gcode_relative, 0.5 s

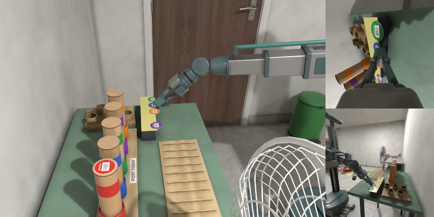R 851 -224 61, 75 0 -66, -66 0 -75, 0. Base. Camera 923 723 599, -8 -85 -51, -100 9 0

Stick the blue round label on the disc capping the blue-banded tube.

G91 G1 X4.6 Y-0.1 Z2.6 A0.3 B20.2 C0.1 S0.0
